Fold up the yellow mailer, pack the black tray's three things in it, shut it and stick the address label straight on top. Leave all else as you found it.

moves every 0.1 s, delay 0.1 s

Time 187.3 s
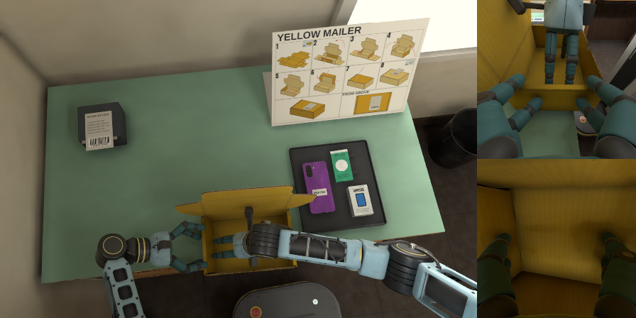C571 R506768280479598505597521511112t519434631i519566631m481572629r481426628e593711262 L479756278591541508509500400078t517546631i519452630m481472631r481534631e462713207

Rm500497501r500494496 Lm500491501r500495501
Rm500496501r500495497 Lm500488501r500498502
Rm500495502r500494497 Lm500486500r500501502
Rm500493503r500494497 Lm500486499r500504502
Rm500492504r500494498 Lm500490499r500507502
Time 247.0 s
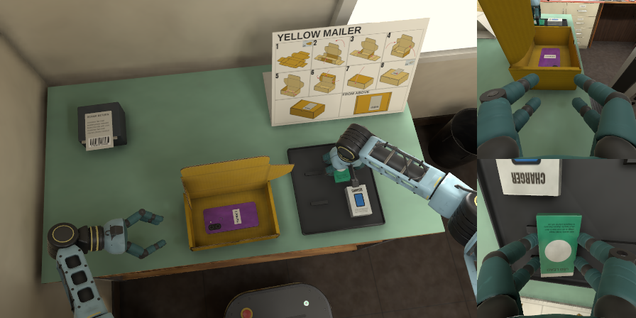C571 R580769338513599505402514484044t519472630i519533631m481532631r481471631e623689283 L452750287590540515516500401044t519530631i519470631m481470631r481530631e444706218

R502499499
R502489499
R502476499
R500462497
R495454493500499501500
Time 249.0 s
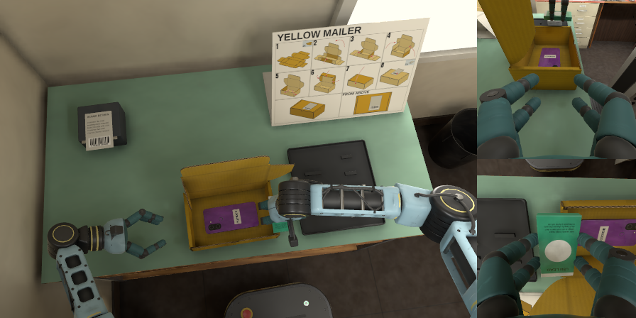C571 R529747299500600507401501485044t519472630i519533631m481532631r481471631e605689286 L452750287590540515516500401044t519530631i519470631m481470631r481530631e444706218

R434503502
R442509502
R454517502
R472529501
R487538501
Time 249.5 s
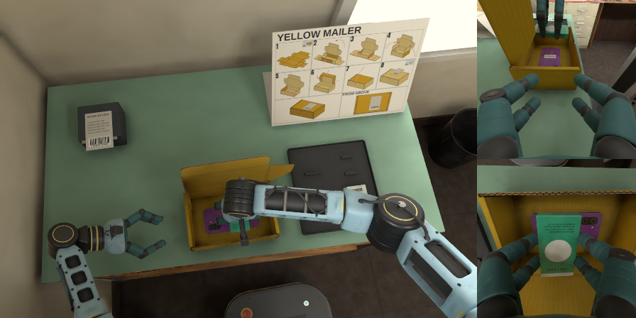C571 R503750299501600506401501485044t519472630i519533631m481532631r481471631e577687281 L452750287590540515516500401044t519530631i519470631m481470631r481530631e444706218

R497540501
R501537500e489506488
R502530500e491502491
R502522500e493500494
R502512500
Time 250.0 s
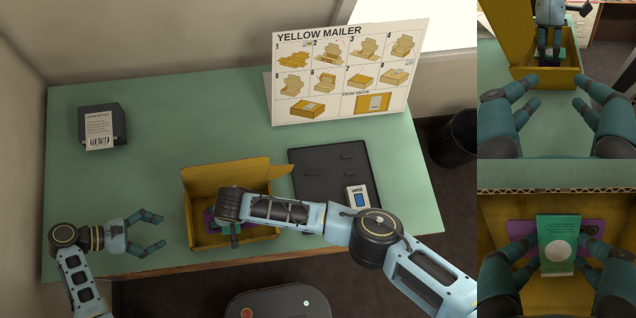C571 R499765300500600507401501485044t519472630i519533631m481532631r481471631e570689274 L452750287590540515516500401044t519530631i519470631m481470631r481530631e444706218

R502505500
R502501500
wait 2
Rt500509498i500483496m500483496r500516496
R502499500t500503499i500494499m500494499r500505499
R502497499t500499500i500501500m500501500r500499500
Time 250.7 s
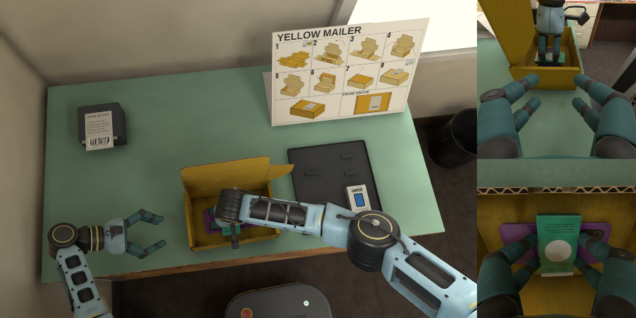C571 R499768300499600507401500485044t519472630i519533631m481532631r481471631e569689273 L452750287590540515516500401044t519530631i519470631m481470631r481530631e444706218

R502493499t500497500i500503500m500503500r500497500
R501486499t500495500i500505500m500505500r500495500
R501478499t500486500i500512500m500512500r500487500
R501463499t500488500i500509500m500509500r500489500
R505452499t500492500i500504500m500505500
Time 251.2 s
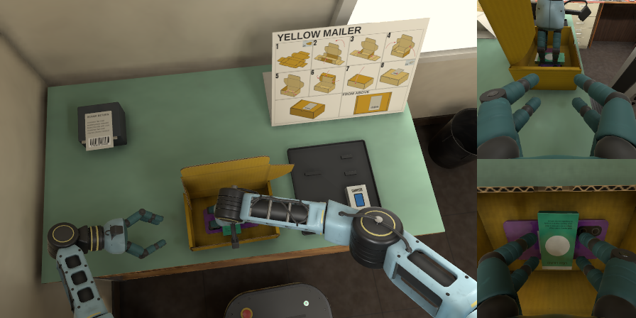C571 R499765300499600507401500485057t519465631i519538631m481537631r481465631e570688275 L452750287590540515516500401044t519530631i519470631m481470631r481530631e444706218

R520456498r500497500
R540468496
R557483495e560500524
R567491495499500500500
R571496496
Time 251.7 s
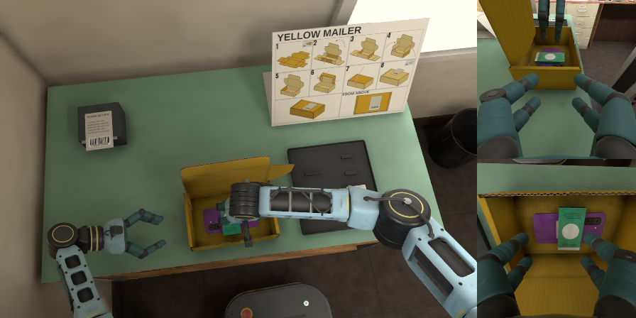C571 R509750299499600508401500485069t519457631i519543631m481543631r481457631e585686284 L452750287590540515516500401044t519530631i519470631m481470631r481530631e444706218

R572498498
R572499500
R572500503
R572502506
R572504509500500499500
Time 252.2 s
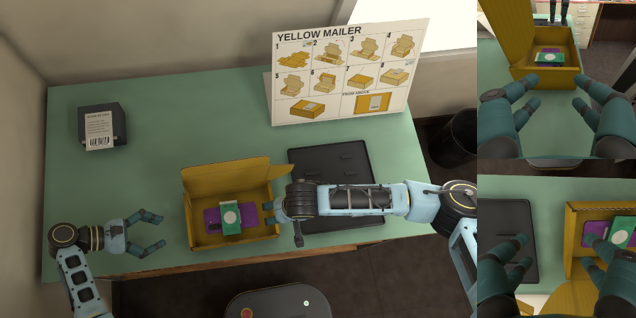C571 R538749299498600508401499485069t519457631i519543631m481543631r481457631e615686287 L452750287590540515516500401044t519530631i519470631m481470631r481530631e444706218

R571506511501501499500e560487483
R571508513502501499500e557484480
R569510514502502500500
R568512516503502500500
R564512516503502500500
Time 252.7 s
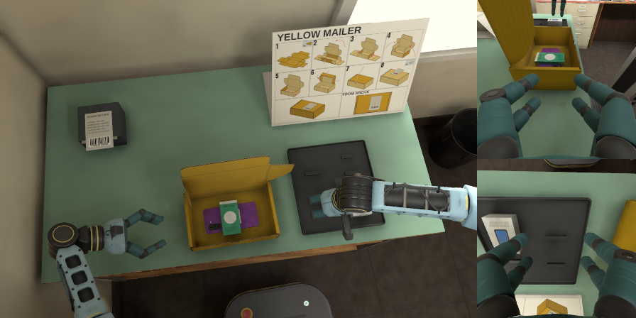C571 R567751304498600510401500486069t519457631i519543631m481543631r481457631e640681280 L452750287590540515516500401044t519530631i519470631m481470631r481530631e444706218

R558512516503501500500
R545510513503501500500
R531507510
R517503506
R508501502
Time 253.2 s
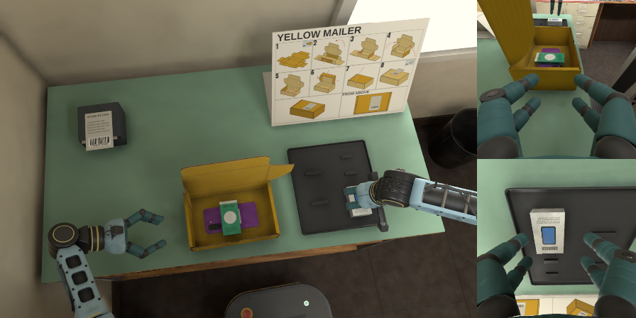C571 R589756311498599514401499488069t519457631i519543631m481543631r481457631e655676270 L452750287590540515516500401044t519530631i519470631m481470631r481530631e444706218

hold
hold
hold
R501510499
R501520499
R501527499
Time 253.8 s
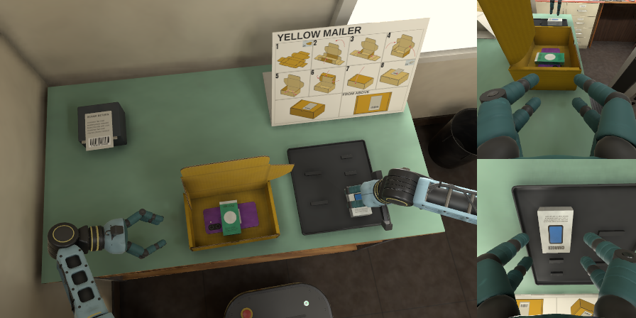C571 R590757311498599514401500488069t519457631i519543631m481543631r481457631e655676269 L452750287590540515516500401044t519530631i519470631m481470631r481530631e444706218

R501527499
R501524499
R500519499
R500512499
R501506499
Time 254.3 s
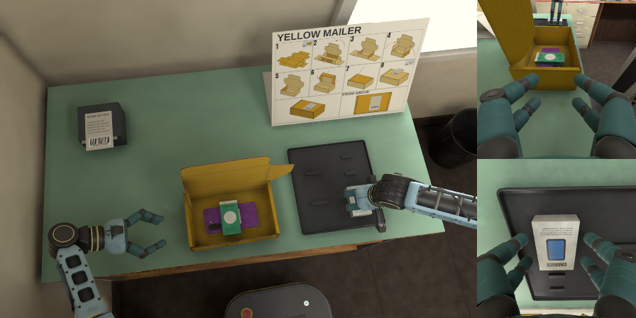C571 R590768311498599513401500488069t519457631i519543631m481543631r481457631e652681270 L452750287590540515516500401044t519530631i519470631m481470631r481530631e444706218

hold
hold
hold
Rt500512501i500488500m500488500r500512500
Rt500505500i500493500m500493500r500507500
Rt500504500i500496500m500496500r500503500
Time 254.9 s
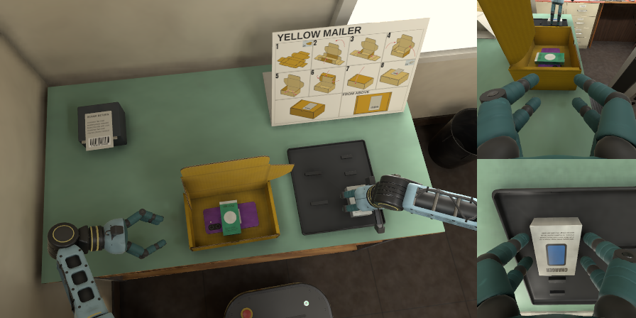C571 R590769311498599514401500488059t519463631i519538631m481538631r481462631e652681270 L452750287590540515516500401044t519530631i519470631m481470631r481530631e444706218

Rt500505500i500495500m500495500r500505500
Rt500506500i500492499m500492499r500509499
Rt500513498i500481497m500481497r500519497
Rt500518496i500473493m500472493r500527493
Ri500473493
